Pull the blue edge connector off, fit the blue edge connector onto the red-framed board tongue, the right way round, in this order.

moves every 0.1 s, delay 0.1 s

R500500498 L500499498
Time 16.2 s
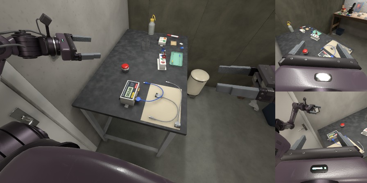C551 R556558309416528546552521583110e625576211 L454567365580531551550512414110e384586269

B500499502
B499496509
B499493518
B498489527
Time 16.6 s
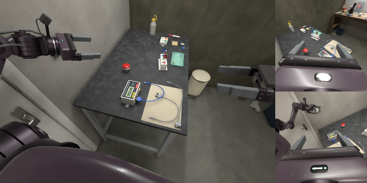C551 R556558309416528546552521583110e624576209 L454568365580531551550512414110e384586269

B498486535
B498483543
R501499498 B498480551
B497477557
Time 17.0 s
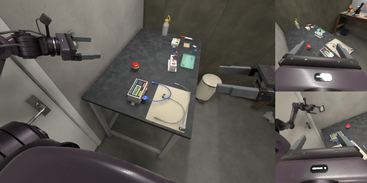C551 R556558309416528546552521583110e624576208 L454567365580531551550512414110e384586271

L501499499 B497475563
B497473568
B497471572
B496470575
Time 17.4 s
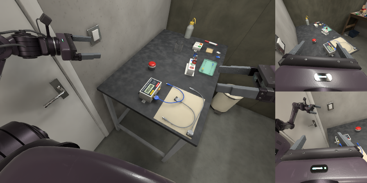C551 R556558309416528546552521583110e623576208 L455567365580531551550512414110e384586273

B496469578
B497468579
B497468580
B497468579
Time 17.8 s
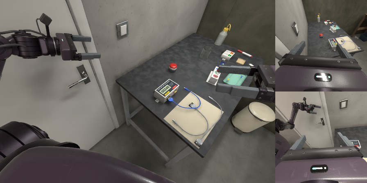C551 R556558310416528546552521583110e623576208 L455567365580531551550512414110e384586273

B497469577
B497470575
B497472570
B497474565
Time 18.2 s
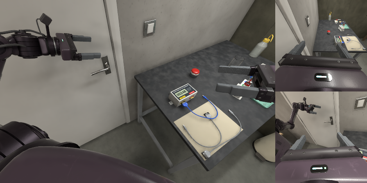C551 R556558310416528546552521583110e623576208 L454567365580531551550512414110e384586273

B497476560
B497479555
B497481548
B498484539
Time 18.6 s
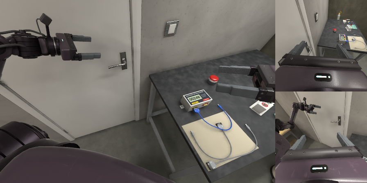C551 R556558310416528546552521583110e623576209 L454567365580531551550512414110e384586272

B498488531
B499491523
B499494514
hold
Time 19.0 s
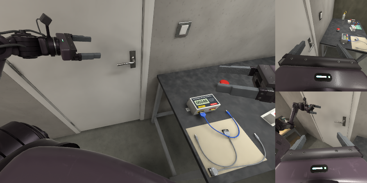C551 R556558310416528546552521583110e624576210 L454567365580531551550512414110e384586270

hold
hold
hold
hold
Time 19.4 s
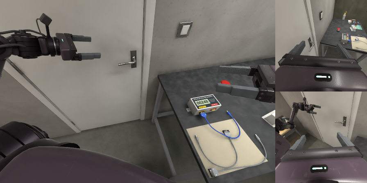C551 R556558309416528546552521583110e625576211 L454567365580531551550512414110e384586269

hold
R509508503498502498500
R518518508496503496500
R525529511494505493500
R529537512491508491500
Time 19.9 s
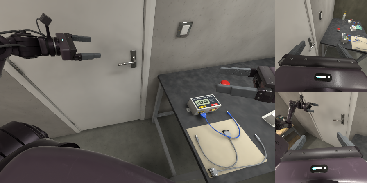C551 R560562312418532547555522581110e625574211 L454567365580531551550512414110e384586269

R528540511490509490500
R526541510490509489500
R524540508489509488500
R522538507489509488500
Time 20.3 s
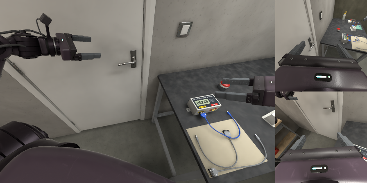C551 R572580317430550551567524570110e626572212 L454567365580531551550512414110e384586269

R521538507489509488500e501496512
R520538506489509488460e501494512
R519537505489509489460e501493512
R518537505490509489460e501492513
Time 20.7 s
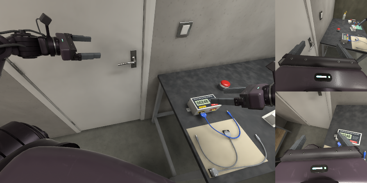C551 R582597321447570549580522556110e626570216 L454567365580531551550512414110e384586269

R519538505490509488500e500493517
R518538505489509488500e499494519
R517540505489510489500
R517542505490509489500
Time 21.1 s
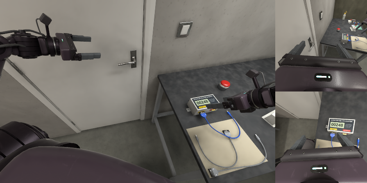C551 R590614324467585542590515541110e626566223 L454567365580531551550512414110e384586269

R517545505490509489462
R516547505490509489500e491507527
R512547506492507491500e491504526
R509543506494505493500
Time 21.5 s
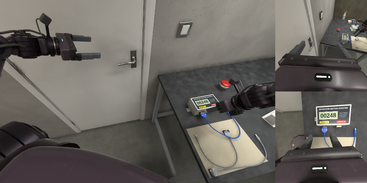C551 R597635326487594530596505526058e623570234 L454567365580531551550512414110e384586268

R505533504497503496500
R501523502
R500511501
hold
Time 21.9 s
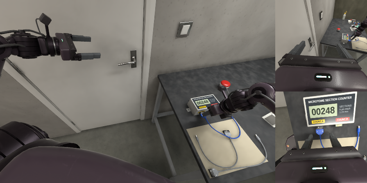C551 R600650329494597525598500521058e620573240 L454567365580531551550512414110e384586268

hold
hold
hold
hold
R501499498
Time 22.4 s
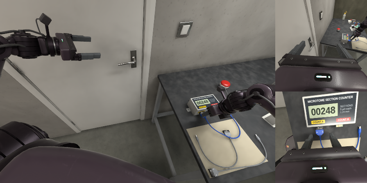C551 R600651329495597525598500521058e620573240 L454567365580531551550512414110e384586268

hold
R500499498
hold
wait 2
R498506501
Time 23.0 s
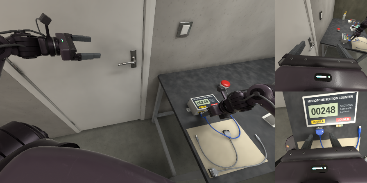C551 R600651329494597525598500521058e620573240 L454567365580531551550512414110e384586268

R496513503
R496516504
R498515504
R498512502
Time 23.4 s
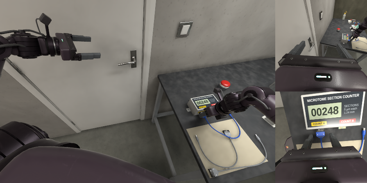C551 R598656331494597525598500521058e618575242 L454567365580531551550512414110e384586268

R499510501
R500508501
R500507501
hold
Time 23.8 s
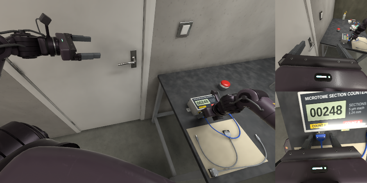C551 R598661332494597525598500521058e617577243 L454567365580531551550512414110e384586268

hold
R501499498500500500460
R501499498500500500460
R501499499500500500460
hold
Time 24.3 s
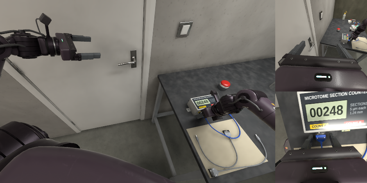C551 R598662332494597525598500521054e617578244 L454567365580531551550512414110e384586268

R500500499500500500460
R500500499500500500467
hold
hold
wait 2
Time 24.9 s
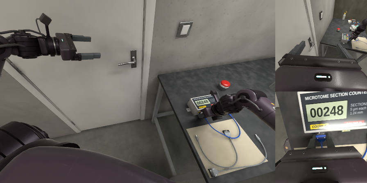C551 R598662332494597525598500521031e617578244 L454567365580531551550512414110e384586268

R502499495
R502499491
R503499487
R504499484
R510499485
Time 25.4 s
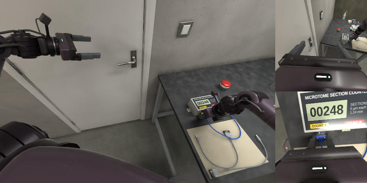C551 R598661330494596526598500521031e618577240 L454568364580532551550512414110e384586267

R516499491
R523500500
R528500506
R529500508
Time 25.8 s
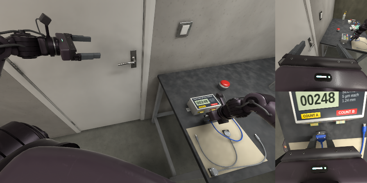C551 R605661328494597525598500521031e619576240 L454567365580531551550512414110e384586269

R528499507
R522498506
R513499505
R506499503
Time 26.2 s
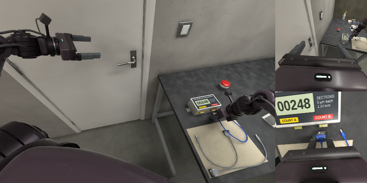C551 R616662331494597525598501521031e618575242 L454567365580531551550512414110e384586268

hold
hold
hold
R500502500
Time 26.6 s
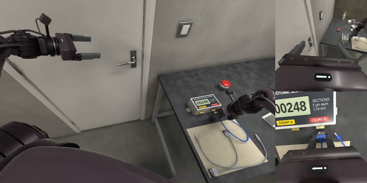C551 R618661332494597525598500521031e618575243 L454567365580531551550512414110e384586268

R500504502
R499502504
R499500505
R499499506
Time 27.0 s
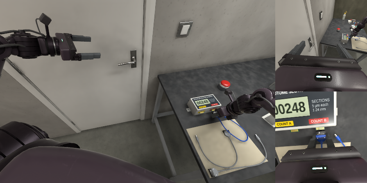C551 R618663334494597525598500521031e617575245 L454567365580531551550512414110e384586268

R498499506501500500500
R497498509
R497498511502500500500
R497498514
